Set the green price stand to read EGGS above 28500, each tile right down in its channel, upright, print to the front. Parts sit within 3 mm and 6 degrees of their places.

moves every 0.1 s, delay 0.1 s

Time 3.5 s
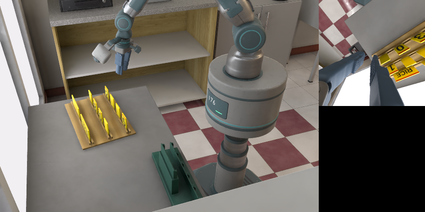C535 R446683572486599502438493422020e523553566

R466503473495539489500
R477502480498529491500
R488500489499517495500
R496499495500507499500
R500499499
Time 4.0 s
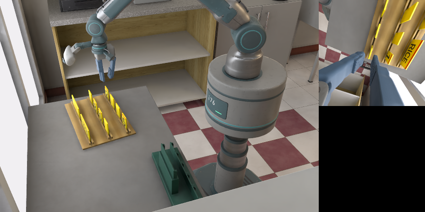C535 R435684563501600501410501457020e512564562

hold
hold
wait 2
R503498500
hold
hold
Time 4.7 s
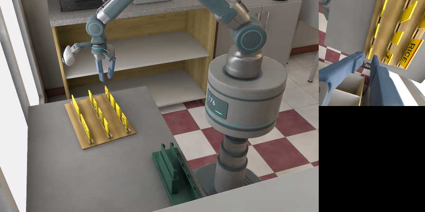C535 R435684563500600501410500457020e512564562

R502498499
hold
hold
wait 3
R500502501
R498506501
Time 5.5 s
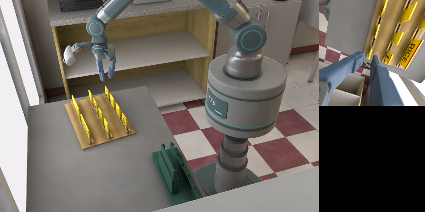C535 R435684563500600501410500457020e512564562

R498514501
R499519500500500501500
R501523500
R502524500
R503524500
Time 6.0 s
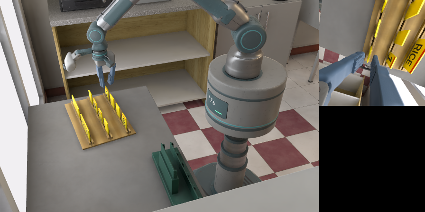C535 R434695564500600501410500457020e508569562

R505523501
R506516502
R505510502
hold
hold
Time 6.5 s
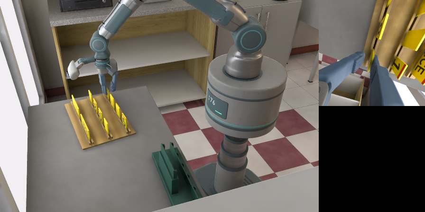C535 R436703565499600501410500457020e505573563

R501498499
R501498499500500500480
hold
hold
hold
hold
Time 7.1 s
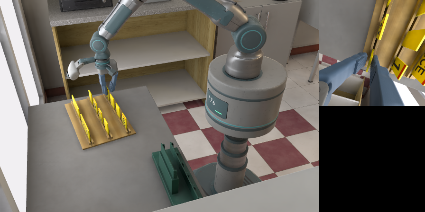C535 R435703564500600501410500457003e505573562

hold
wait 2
R501490500
R502480499
R504465497500498501500
R509458492500495500500
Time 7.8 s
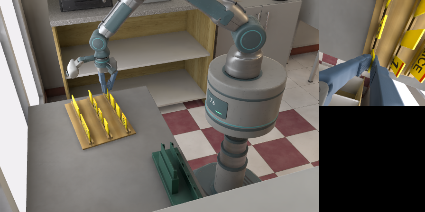C535 R436698564499600501410500457003e508569562

R519463482500488501500
R530478472500481502500
R540491461500473504500
R546496454500469505500
R550498450500466505500
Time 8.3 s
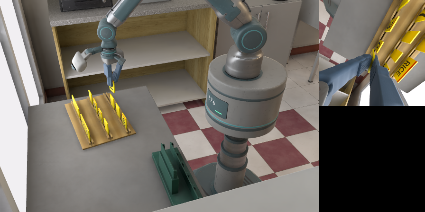C535 R448686551494600500428496431003e522554555

R550498449500466506500
R549499447499465506500
R548499446499465506500
R546499445499465506500
R545499444499466506500
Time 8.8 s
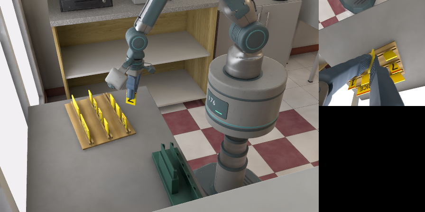C535 R472686524484599495482492402003e537545543

R543499443499466505500
R542499442499466504500
R540499441500465503500
R539499440501465502500
R538498439501465501500
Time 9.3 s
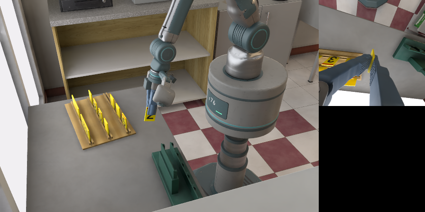C535 R491686498481597485536493407003e546543534

R537499437502466500500
R535499437502466499500
R533499436503465498500
R531499435503465498500
R530499435504465499500
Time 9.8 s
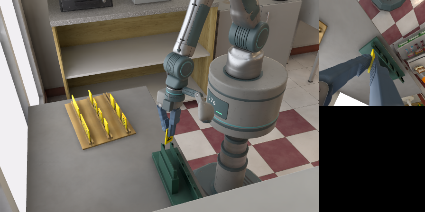C535 R510686464492598482586498449003e553547516

R529499434503465499500
R528499434502465499500
R526499436501467500500
R524499440500469500500
R519499451499475500500
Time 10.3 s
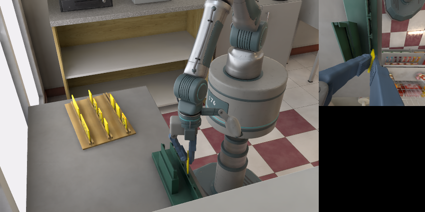C535 R524686431502599486600499507003e557557498

R513499465499481500500
R507499481499490501500
R503498492499496500500
R501498499499499500500
hold
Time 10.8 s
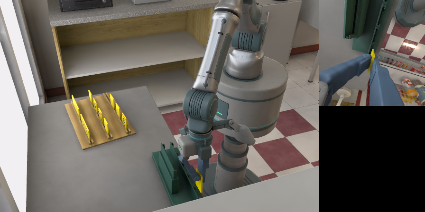C535 R529686418504599486595500530003e558562493

R500499501
hold
hold
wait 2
R499498503
hold
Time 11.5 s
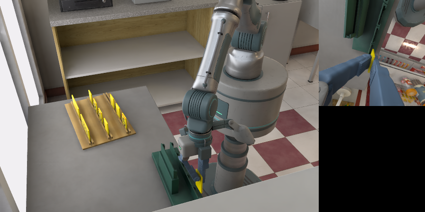C535 R529686417504599486595500530003e558562493

hold
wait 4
R500499501
R500502502
R499504502
R499505502
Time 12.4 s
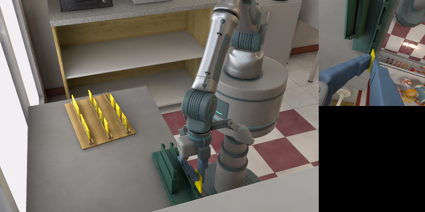C535 R528687418504599486595500530003e557563493

R499504501
R499503502
R499503502
R499503501
R498502500
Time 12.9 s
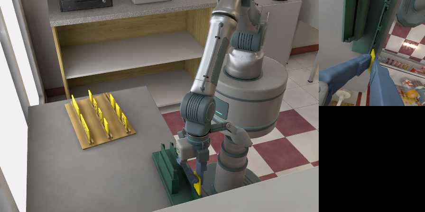C535 R527690418504599486595500530003e556564492

R498501500
R499501502
R499501503
R499501504
R499501503501500501500
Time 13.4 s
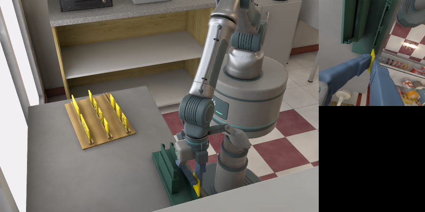C535 R527691418505599486595500530003e556565491

R500502501503500501500
R500504500505500502500
R501504500506500503500
R501503499507500503500
R502503499506500502500
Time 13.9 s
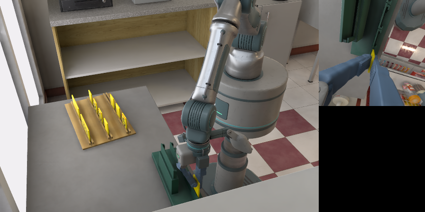C535 R527693418502600495595500530003e557568488

R502504500504500501500
R501504501502500501500
R501504501
R501503501
R501503501
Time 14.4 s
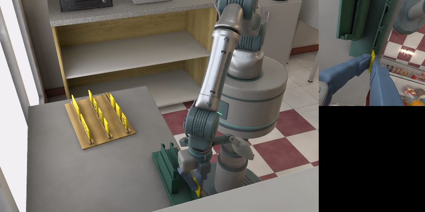C535 R527696417500600499595500530003e557571485

R501503501
R500504501
R500503501
R500503501
R501503501
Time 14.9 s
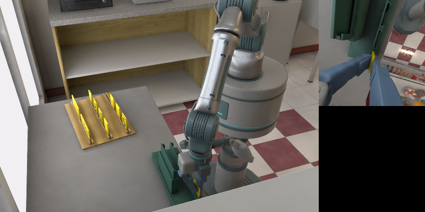C535 R527698417500600499595500530003e557573484

R501504501
hold
hold
R500499501
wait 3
R501499501500500500510
R501499501500500500508
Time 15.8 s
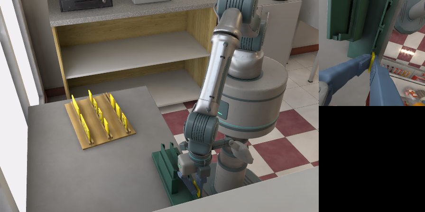C535 R527699417501600499595500530003e557573484

hold
R500498502
R500497502
R501490502
R502480503
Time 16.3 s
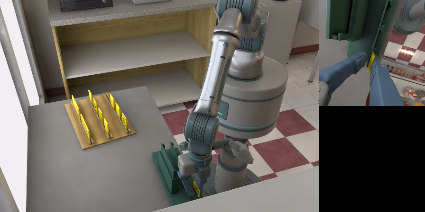C535 R527699417501600500595500530014e557573484

R498464508499504500500
R490452515499510500506
R478453525497518501500
R469464535495525502500
R461481544493532503500
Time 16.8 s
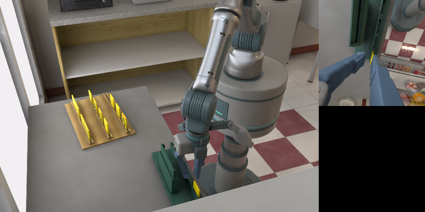C535 R522681424499600496599501513020e557558497

R457492548491535503500
R455498550490536503500
R454498551489536504500
R454498551488536504500
R455498551488536503500
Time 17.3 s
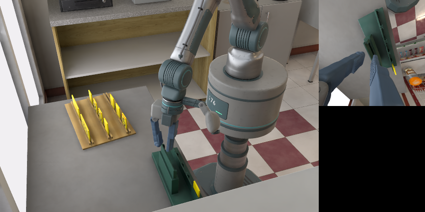C535 R500678449487598483588503452020e551548515

R455498551490536502500
R454498551491536501500
R454499552493536499500
R455499552494535497500
R455499552495535496500
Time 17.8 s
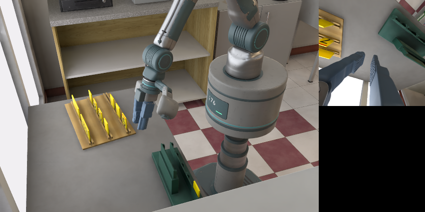C535 R477677474474594479542491410020e543546528

R455499553497536494500
R456499553498536492500
R457499553499536490500
R457500553500536489500
R457500552501536488500
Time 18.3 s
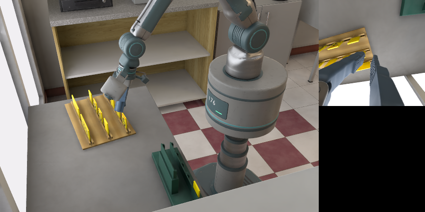C535 R455677501478597489479484404020e531550537

R457500552502536488500
R458499552502536489500
R459500550502535490500
R462502547501533492500
R469514538501527495500
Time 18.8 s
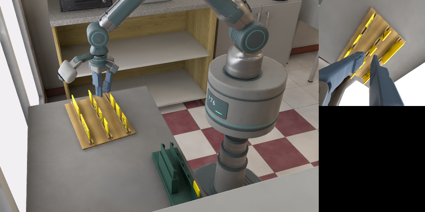C535 R434678528495600499424495435020e514564546

R478526528501520497500
R488530515501511499500
R495524506501505500500
R500512501
R501504499
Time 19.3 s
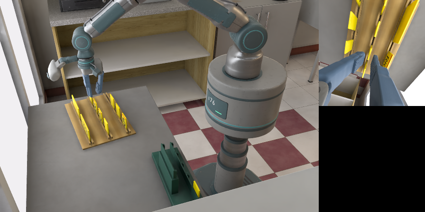C535 R425690538500600500410500457020e505575549

hold
hold
hold
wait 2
R503498498
hold
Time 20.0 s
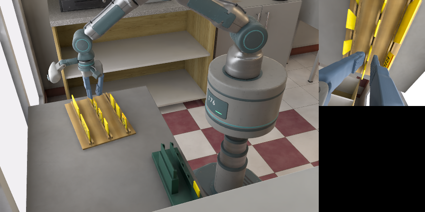C535 R425690538500600500410500457020e505575549

hold
hold
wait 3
R501501500
R501505500
R501513500
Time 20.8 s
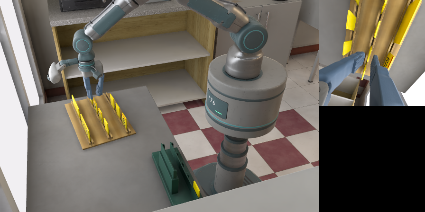C535 R425691538500600500410500457020e505575549

R501519500
R503522501
R505521502
R505515502500500501500
R505509501
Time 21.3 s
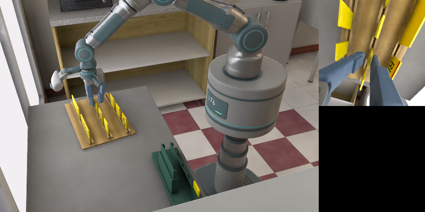C535 R426702538500600500410500457020e502580548

R503503500
hold
hold
R502499500500500500480
hold
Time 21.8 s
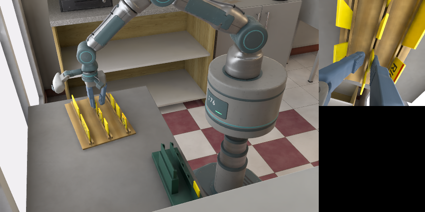C535 R426703538499600500410499457020e502580548

hold
R501498499
hold
hold
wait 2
R501489500
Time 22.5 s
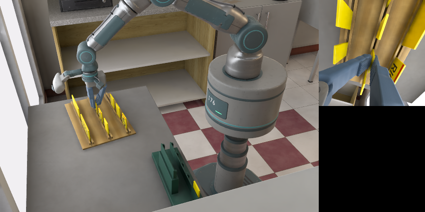C535 R426703538499600500410500457003e502580548

R502478500
R504460497500498501500
R508447492500494501500
R517438481500485503500
R527440471500477505500
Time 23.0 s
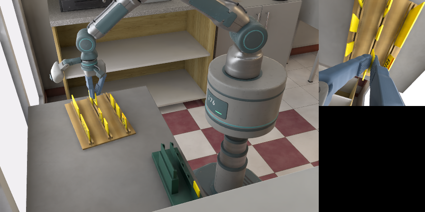C535 R429683535497600500415497448003e511567548

R538452460500468507500
R543467453500463509500
R546484448499459511500
R546494447499459513500
R547499447499459513500
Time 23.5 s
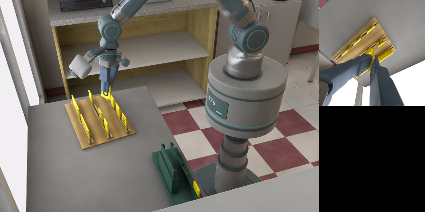C535 R449669511480598493464486408003e533548541

R547499447500459512500
R548499447501459511500
R548499448502460510500
R549499448503460507500
R549499448505459504500
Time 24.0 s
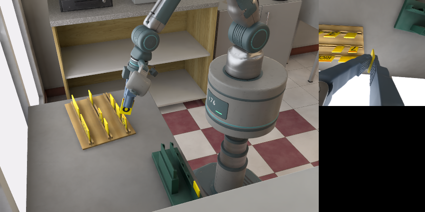C535 R473668485471593479536490407003e548541535

R549500448506459502500
R550500448507459500500
R551500448508459498500
R551500449509459497500
R550500449509458497500
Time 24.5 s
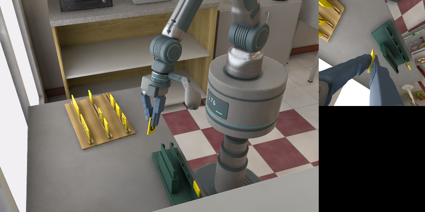C535 R498669458487596477588501453003e554542524

R550501450508458497500
R549507452507460497500
R545515455505463498500
R536530464503469498500
R526542474501477499500
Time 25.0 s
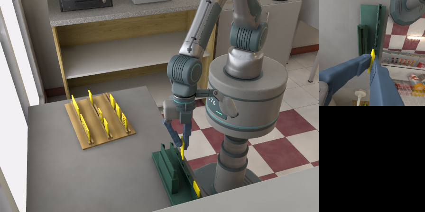C535 R520675435502599486598500518003e557551507

R514540486500488499500
R506528495499495500500
R502513500
hold
hold
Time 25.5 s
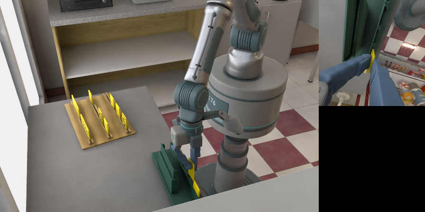C535 R524688431504599486595500530003e555558499

hold
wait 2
R499498502
R499498503
R499499503
R500499502
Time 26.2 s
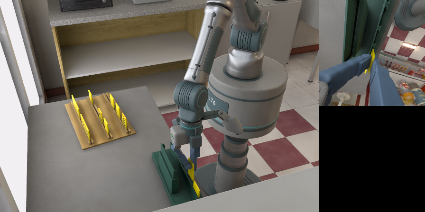C535 R523688431504599486595500530003e555558499

hold
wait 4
R500500502
R501502502
R501504501
R500504501
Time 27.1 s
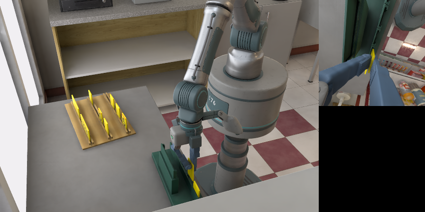C535 R524689431504599486595500530003e555558499

R499503501
R498502501
R498501500
R499501501
R499501502500500500500
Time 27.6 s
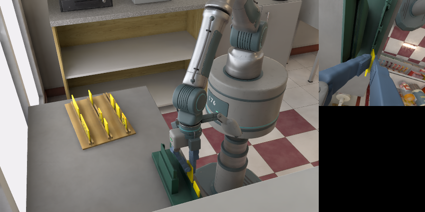C535 R523690431505599486595500530003e554560498

R499501503
R499501503501500500500
R499502502502500501500
R500503501504500502500
R501504500506500503500
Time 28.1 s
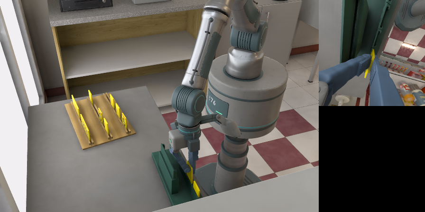C535 R523692431505599488595499530003e553561496

R501504499507500503500
R501504499506500503500
R501504500505500502500
R501504500
R501504501
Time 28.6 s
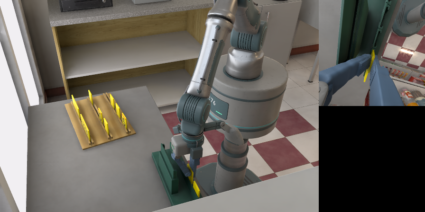C535 R523694430501600499596500530003e555565492

R501503501
R501503501
R501503501
R500503501
R500503501
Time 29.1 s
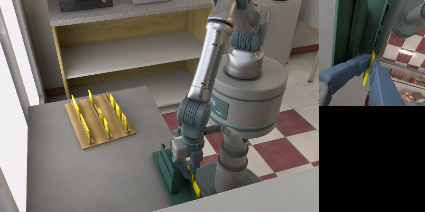C535 R523697430501600499596500530003e554566491

R500504502
R501504502
R501504502
R501502501
R500500501501500500500
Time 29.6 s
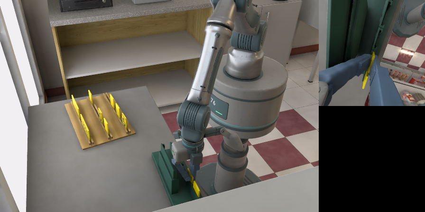C535 R523699430500600499595500530003e554567490

R500500501
hold
hold
R500499501
hold
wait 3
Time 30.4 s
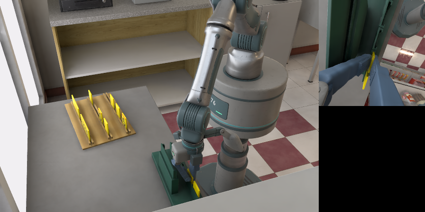C535 R523699430501600500595499530003e554568490

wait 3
R500498501500500500510
R500498501500500500508
hold
hold
R500498502
R501492507499503501500
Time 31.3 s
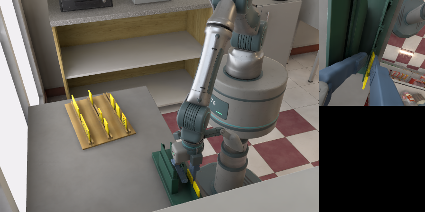C535 R523699430501600500595499530014e554568490

R501485514499508501500
R499477528498519501500
R495475542496530501506
R490481556494540501500
R487491563493547502500
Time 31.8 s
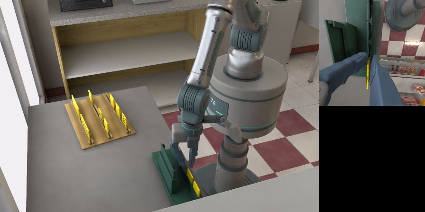C535 R521690446498600495600502491016e555554503

R483498565493550501500
R480499563493551501500
R475498560493551500500
R472498556494551499500
R466499552495550498500
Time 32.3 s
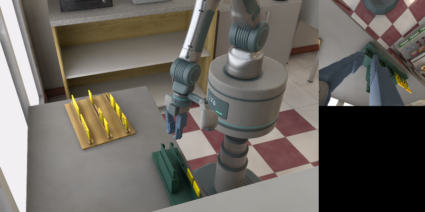C535 R511690477489599487555495417020e551545520

R461499548497550496500
R455499544499551495500
R450499541500551494500
R445500536501551493500
R442500533502551492500
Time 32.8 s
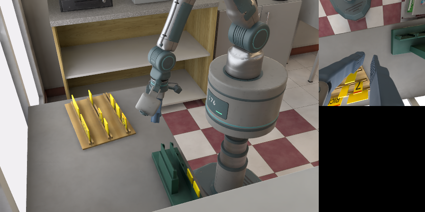C535 R488690498491599493468491406020e539547530

R440499529503549493500
R441499526503546494500
R451499520502538496500
R463499514502528498500
R479499507502516500500
